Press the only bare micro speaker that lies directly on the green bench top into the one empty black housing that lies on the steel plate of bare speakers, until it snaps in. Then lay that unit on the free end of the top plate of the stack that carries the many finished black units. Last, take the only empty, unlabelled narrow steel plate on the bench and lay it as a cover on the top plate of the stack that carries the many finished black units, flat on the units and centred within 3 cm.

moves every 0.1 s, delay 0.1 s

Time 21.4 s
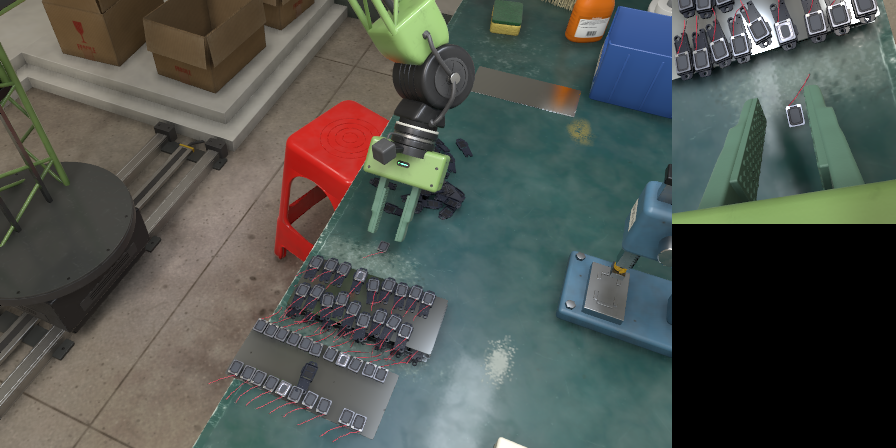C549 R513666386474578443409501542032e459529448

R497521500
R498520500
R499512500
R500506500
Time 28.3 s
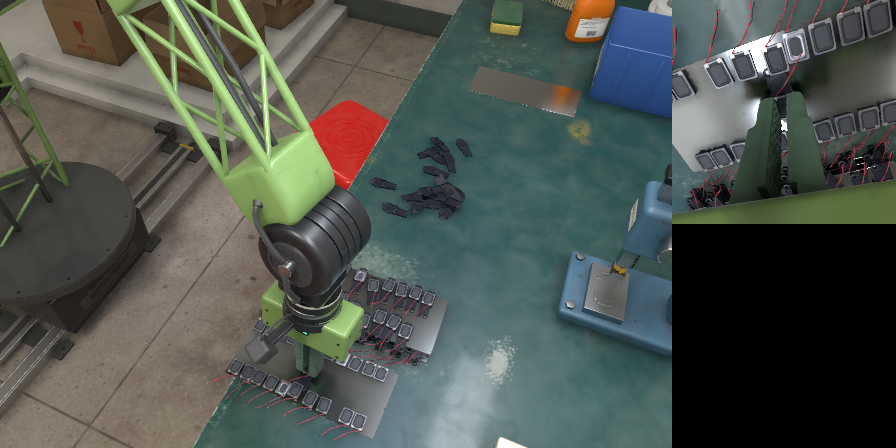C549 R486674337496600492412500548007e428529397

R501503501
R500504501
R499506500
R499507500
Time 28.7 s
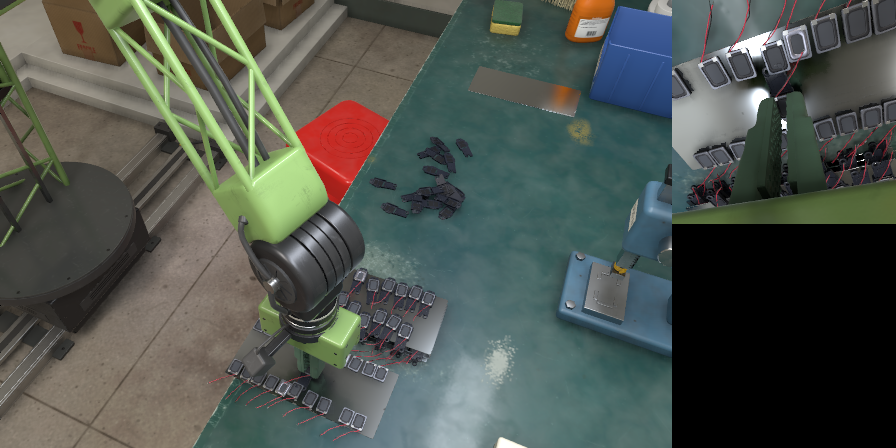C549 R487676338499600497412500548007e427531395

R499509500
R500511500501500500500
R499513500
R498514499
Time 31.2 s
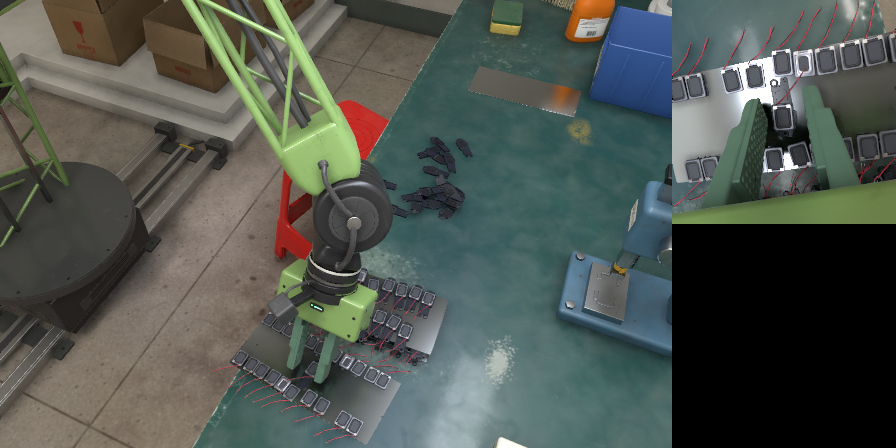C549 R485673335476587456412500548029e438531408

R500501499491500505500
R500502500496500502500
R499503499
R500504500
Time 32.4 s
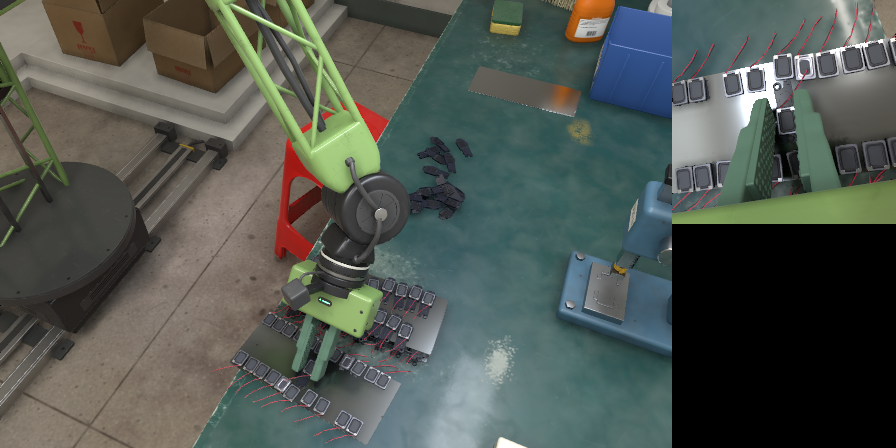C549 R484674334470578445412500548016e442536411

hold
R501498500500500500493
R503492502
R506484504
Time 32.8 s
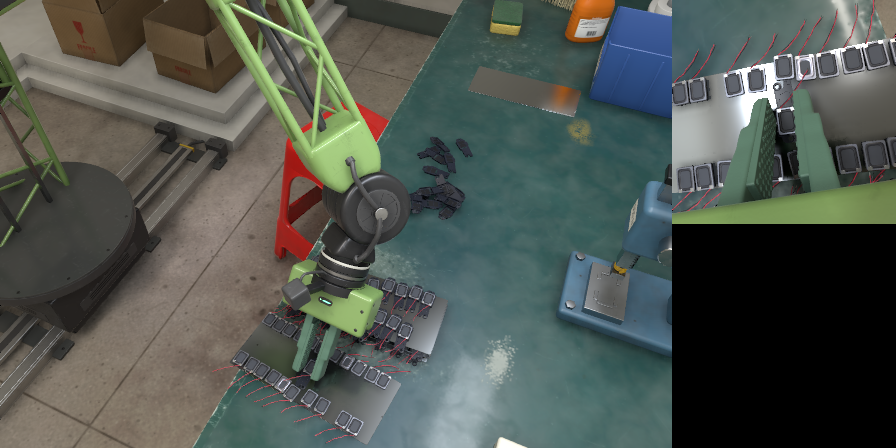C549 R485673334470578445412500548016e442536411

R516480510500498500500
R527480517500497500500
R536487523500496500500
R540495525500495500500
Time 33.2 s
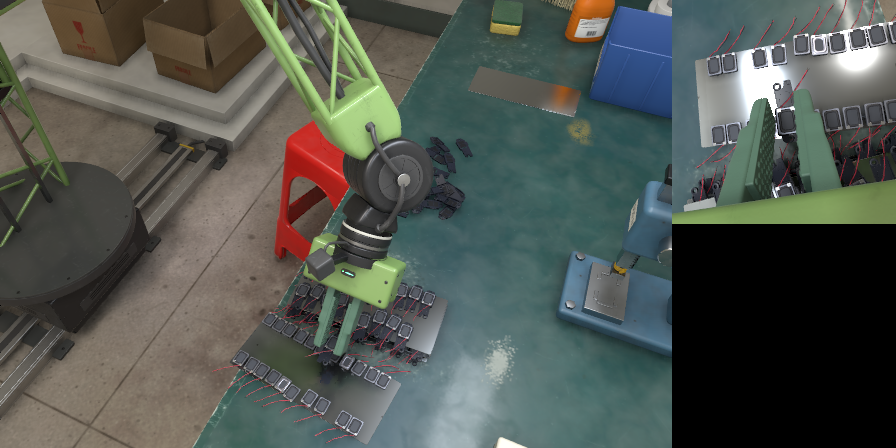C549 R492665338471578444411500546017e444531416

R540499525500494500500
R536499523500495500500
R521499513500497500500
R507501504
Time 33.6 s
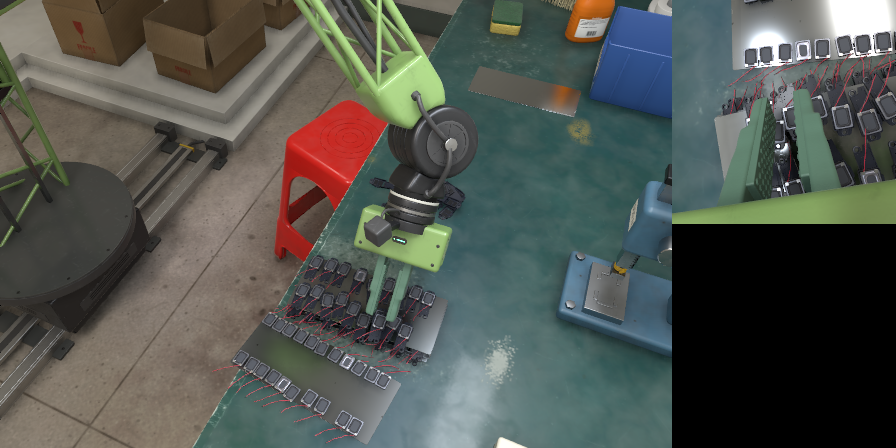C549 R510664350476578442408500539012e451535426

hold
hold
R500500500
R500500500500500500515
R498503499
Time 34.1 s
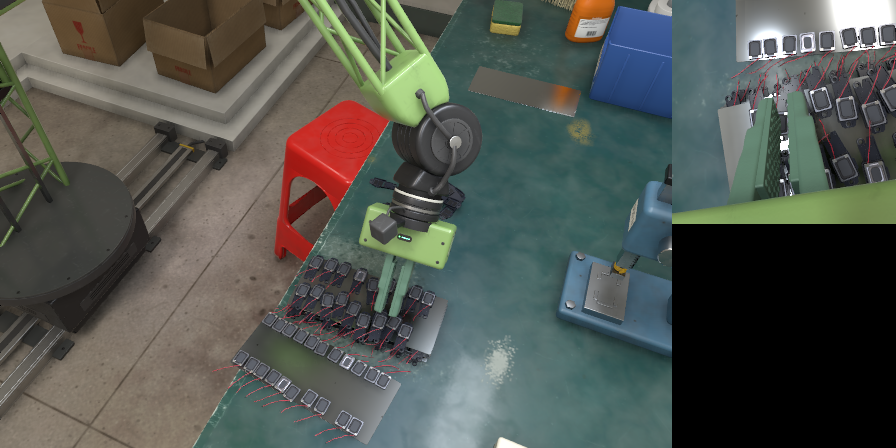C549 R510664350476578442408500538009e452535427

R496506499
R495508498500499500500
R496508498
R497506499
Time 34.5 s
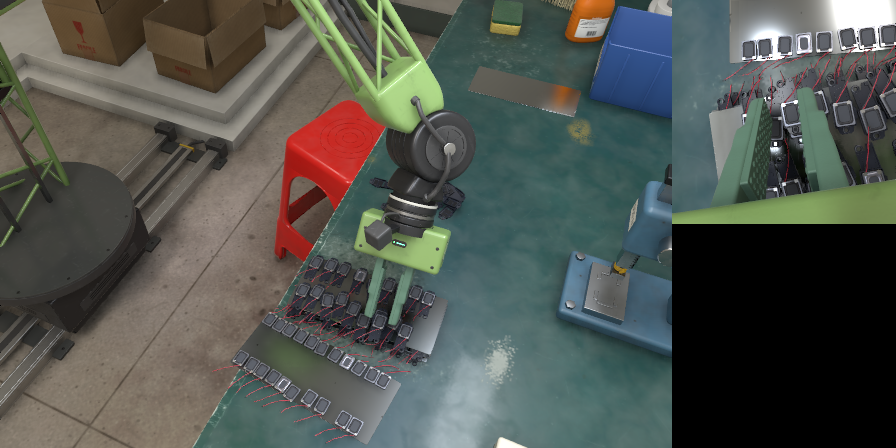C549 R509667350476578441407500537024e451536426

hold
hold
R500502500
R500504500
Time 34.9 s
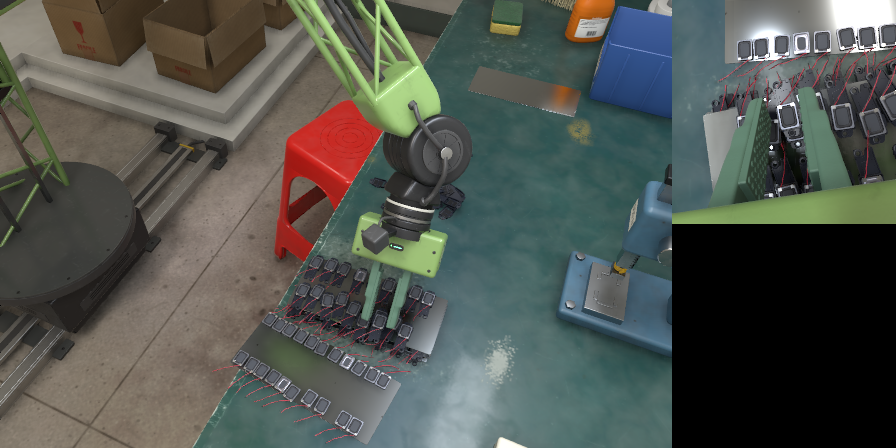C549 R508668350476578441407500537024e451537425

R500505500
R500503500
hold
hold
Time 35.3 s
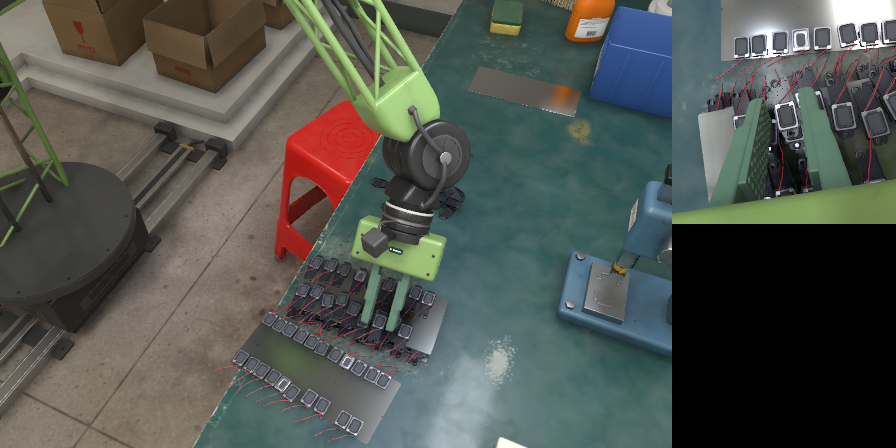C549 R508669349476578441407500537024e452538425

R500500500500500500486
hold
hold
hold
hold
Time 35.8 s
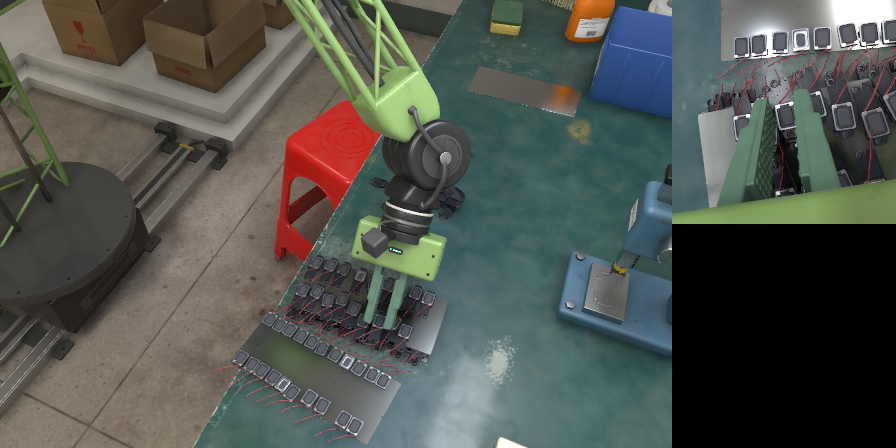C549 R508669349476578441407500537016e452538425

R501495500500500500493
R501490500
R504487502
R507488503500501500500
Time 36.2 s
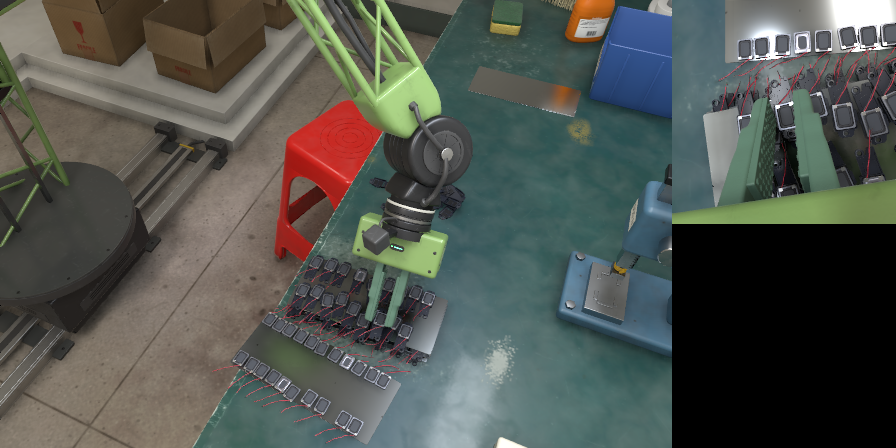C549 R509667350476578441407500537016e451537425

R505493502
hold
hold
R500500500
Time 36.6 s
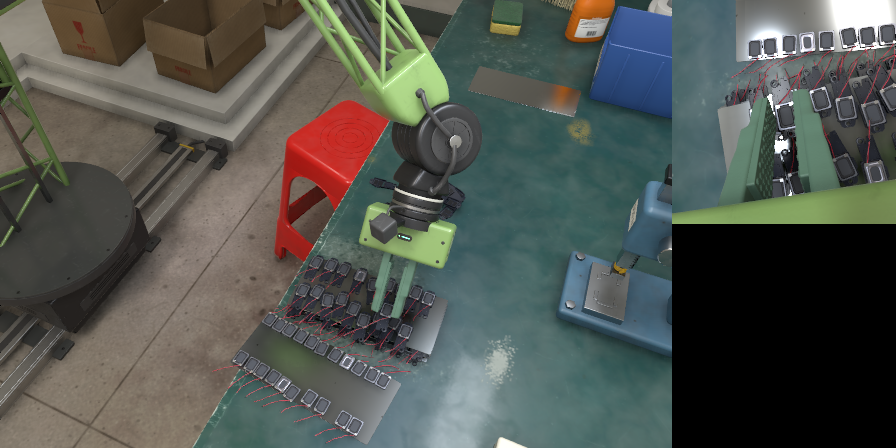C549 R510664350476578442408500538016e452535427

R503500500
R516502497
R529504494
R532506494
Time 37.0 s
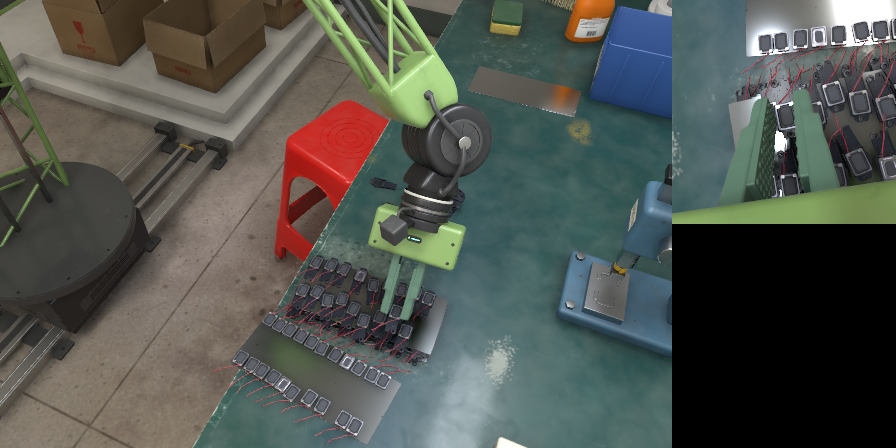C549 R513664350476578442408500538016e453538427

R527505495
R517508496
R508512498
R503509500
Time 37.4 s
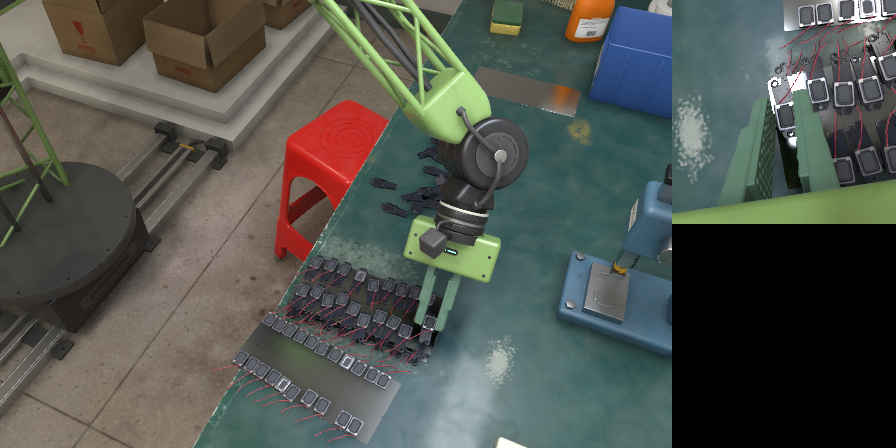C549 R525667347475578442408499538016e457550427

R501506501
R500504500
R500503500
R500501500
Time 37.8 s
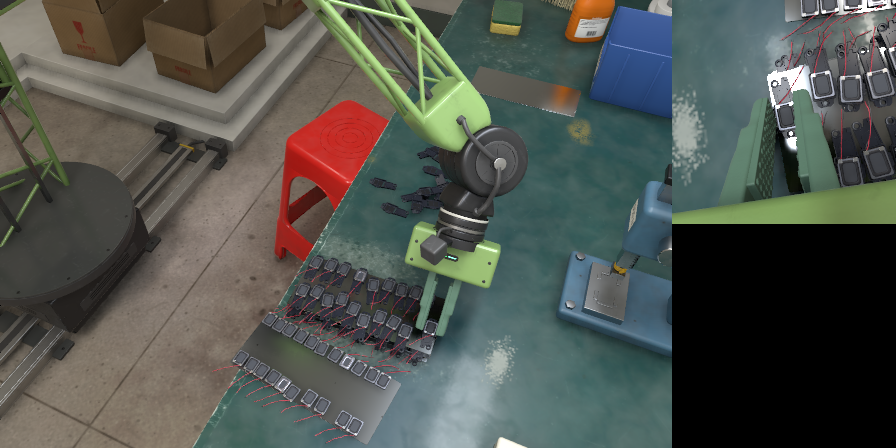C549 R525670347476578442408500538016e457553427

hold
hold
R500499500500500500510
R500498500500500500505
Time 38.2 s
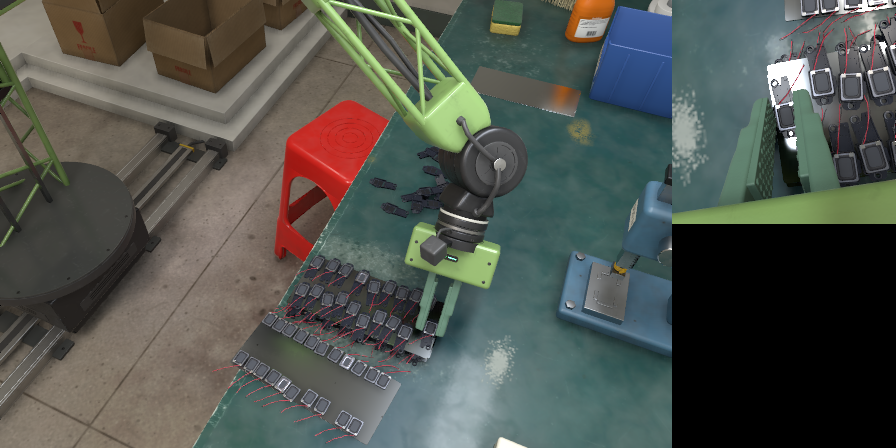C549 R525671347476578442408500538016e458554427

R500495500
R500491500
R500482500
R500477500
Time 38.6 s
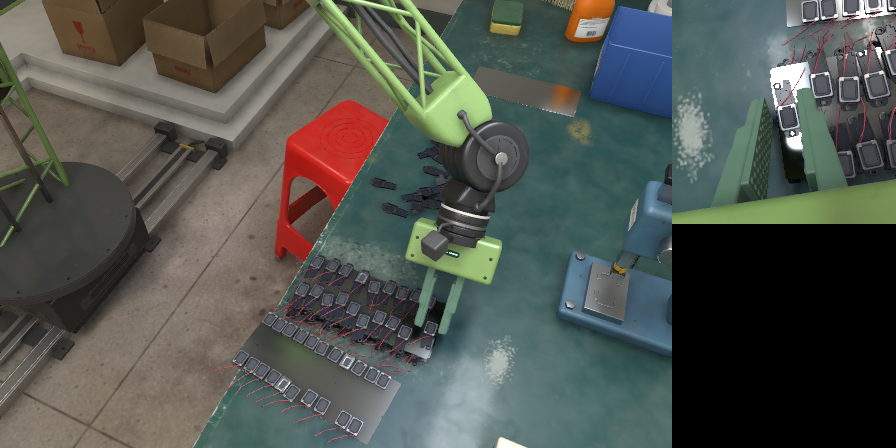C549 R525667347476578442408500538021e457552427

R500484500
R500495500
hold
hold
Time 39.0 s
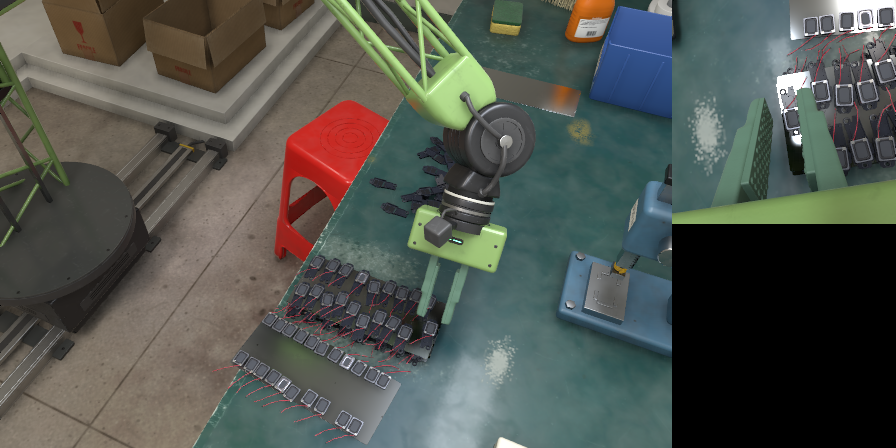C549 R526662347476578442408500538021e456547427

B500501501
B500509511
B500523527
B500537542
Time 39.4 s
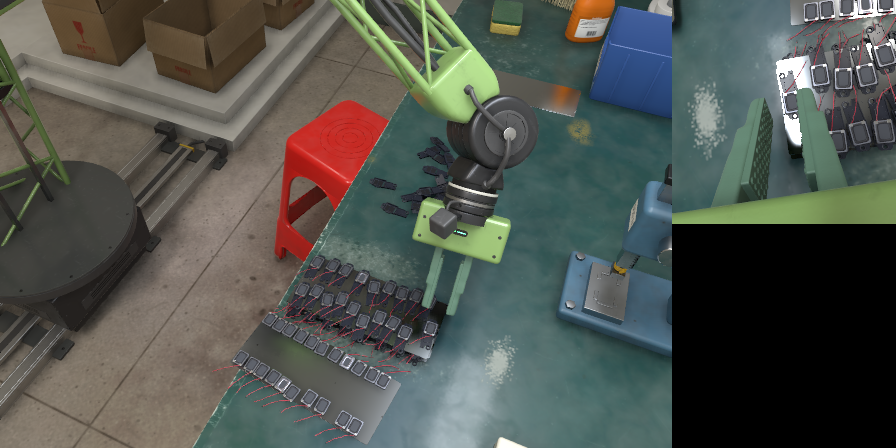C549 R530662354477578441407500536021e457547430

B501543549
B503540546
B504528533
B502512515
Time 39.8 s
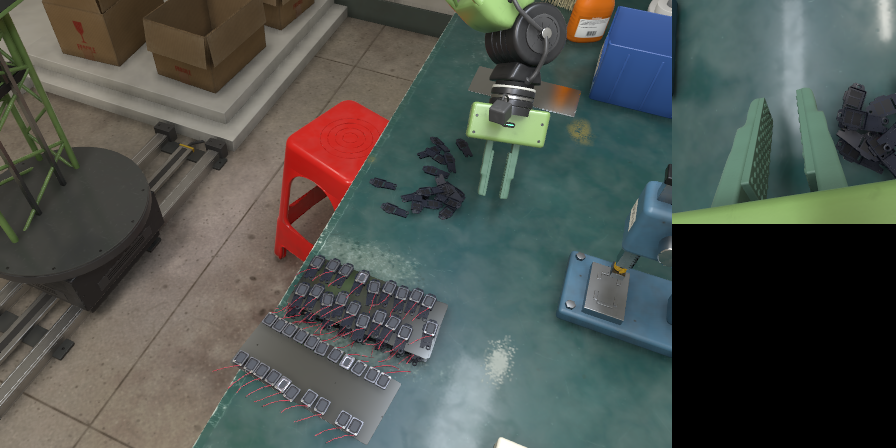C549 R557662406486577438403500523021e474547470

hold
hold
hold
hold
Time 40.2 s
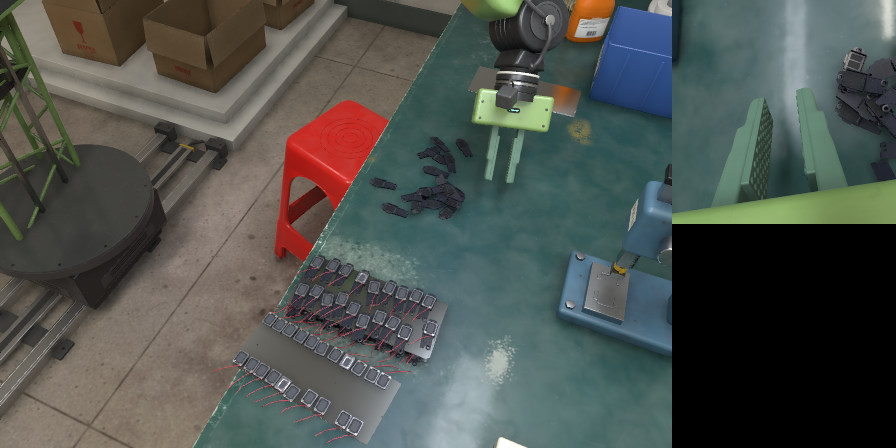C549 R559662409486577438402500521021e477547476

hold
hold
R512493508498493499540
R524487516496485497540
R528488522496482497540
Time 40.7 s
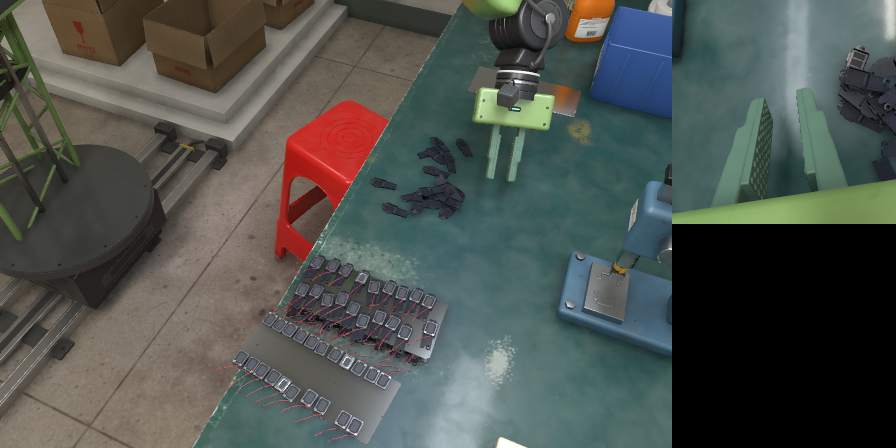C549 R561661411489577437401501517023e477546478

R527494521497482498540
R527498524497482498529
R527498527497482498500
R525499529497482499500
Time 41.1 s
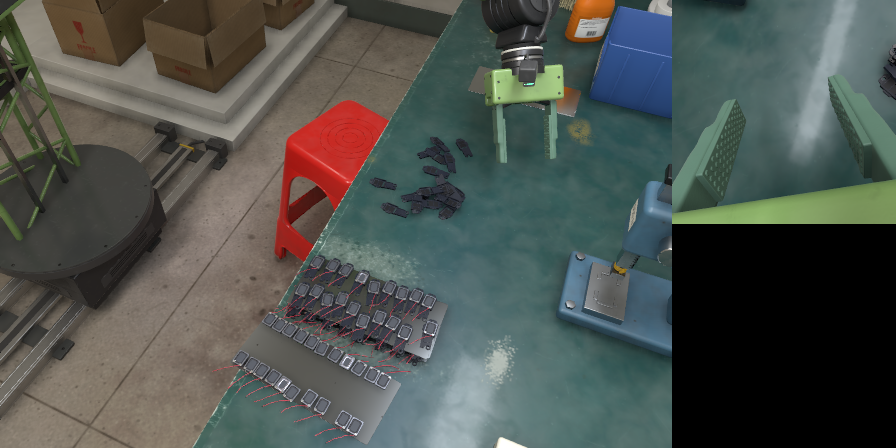C549 R574657421510573433401504489075e478541486

R524500531498482499500
R522500534499482499500
R521499535499482500500
R520500538499482500500
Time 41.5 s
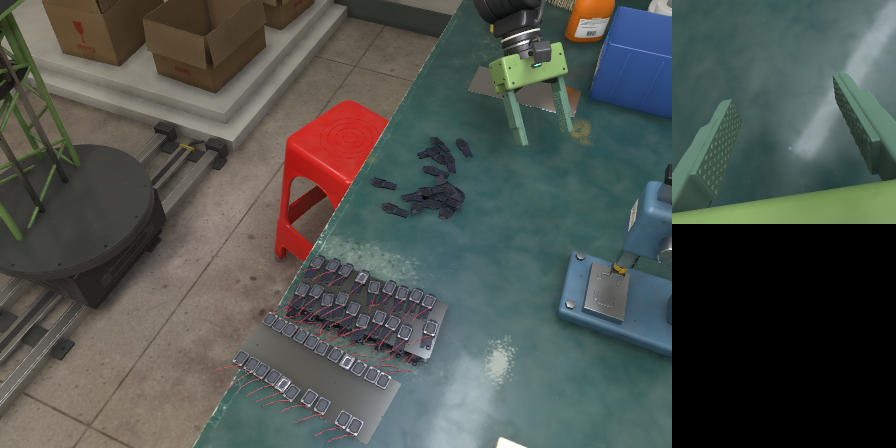C549 R583657433527571435406505466076e478539493

R518500540499482500500
R515500541500482501500
R514500542500482501500
R511500543500482501500
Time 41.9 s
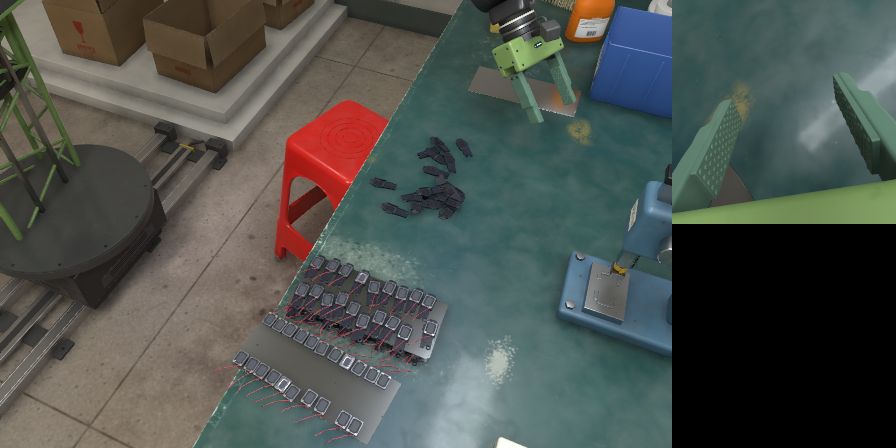C549 R593657453546570445421503438076e479536500

R509500545500482502500
R507500546500482502500
R505502546501483502500
R501507543501484503500
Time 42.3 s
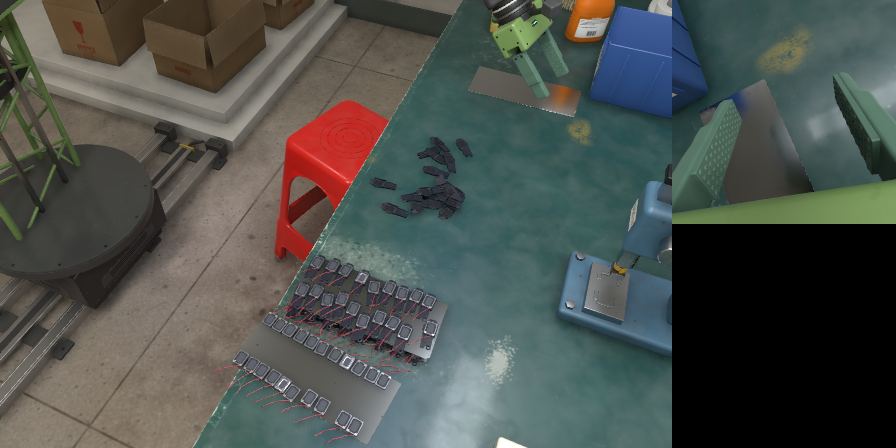C549 R597657473557571459441501419076e478532507

R499510538501486503500
R500508522501491502500
R500503507
hold
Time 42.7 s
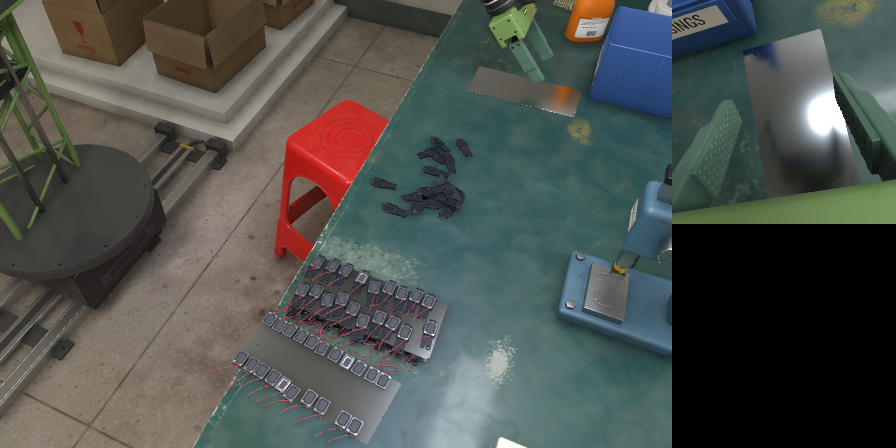C549 R597660488561574472458500409076e478531512

hold
R503512497
R505522495
R505524495
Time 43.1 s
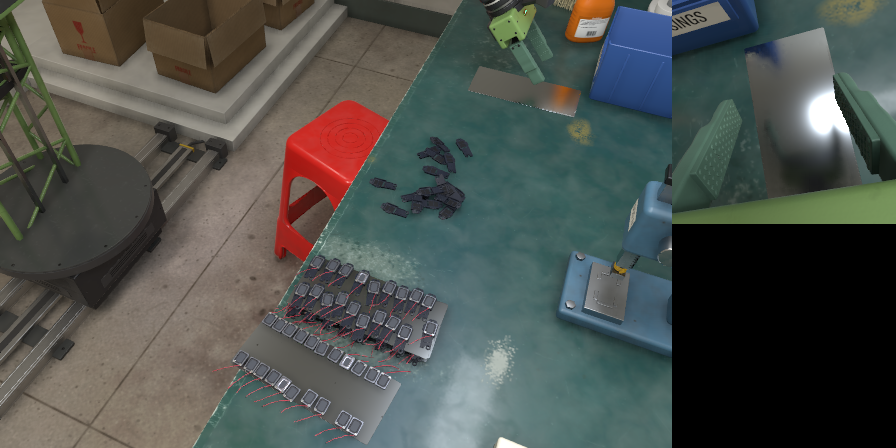C549 R598662488561574472459500409076e479532512

R503515497
R501511499
R500508500
R500504500
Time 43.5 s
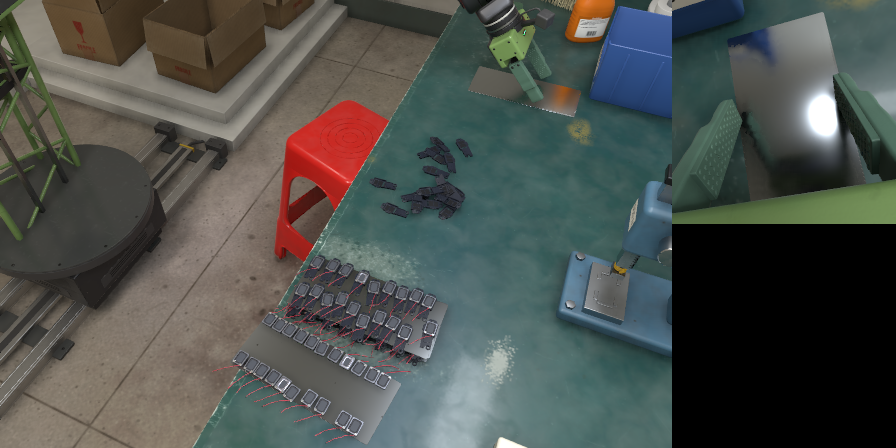C549 R599671486561574472459500409076e481540511

R500504500
R500505500
R498505501
R488505506
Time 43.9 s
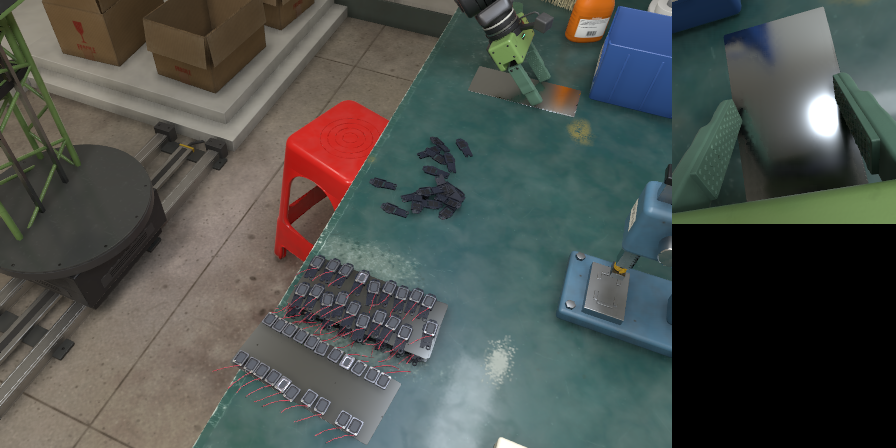C549 R599672486561574472459500409076e482541511

R474505511501500502500
R464506516
R458506518501500503500
R454506521
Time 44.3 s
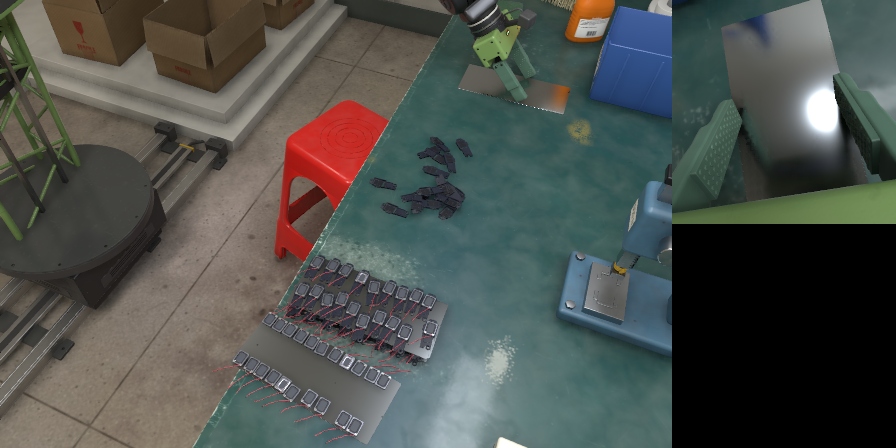C549 R590672490561574472459500409075e480535513

R455506520502501503500
R455506520502501504500
R455506520502500504500
R456506520502500504500
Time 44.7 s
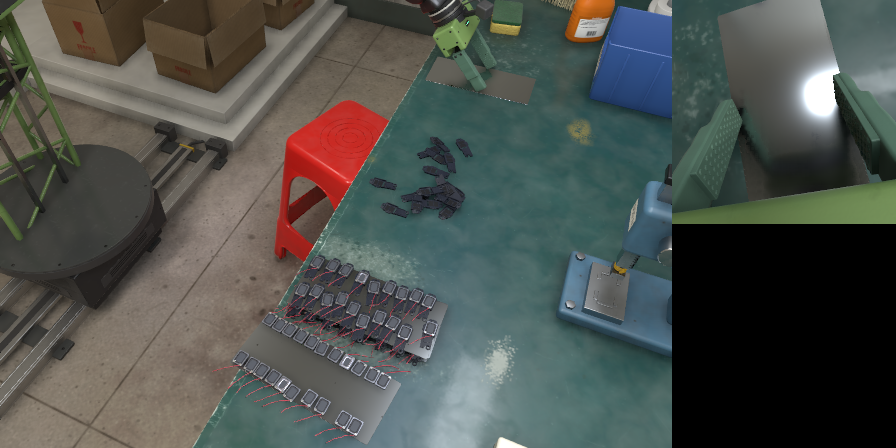C549 R572672499559576473459500409075e476524519

R459506518
R467506514
R476505510501501503500
R487502506
